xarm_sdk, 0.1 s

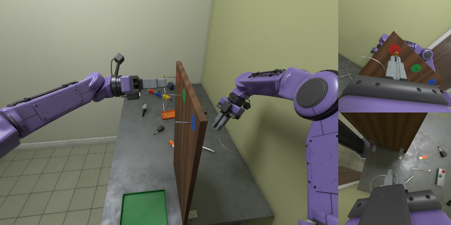R 558 -361 306, -10 50 -86, 96 27 5, 11. L 581 -128 538, -16 -99 0, -84 14 52, 2. Base. Camera 133 -24 786, 75 -21 -63, -27 -96 0
right.set_servo_cartesian([558.2, -360.6, 305.8, 176.6, -30.5, 107.6])
right.set_gripper_position(97)
left.set_servo_cartesian([580.7, -128.3, 537.6, 89.7, -58.4, -9.1])
left.set_gripper_position(22)
base.move(0.0, 0.0, 0.0)

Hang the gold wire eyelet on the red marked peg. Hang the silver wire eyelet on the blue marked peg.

right.set_servo_cartesian([558.3, -360.1, 305.7, 176.6, -30.5, 107.5])
right.set_gripper_position(0)
left.set_servo_cartesian([579.1, -138.3, 536.4, 89.6, -58.4, -9.0])
left.set_gripper_position(0)
base.move(0.2, 0.0, 0.0)
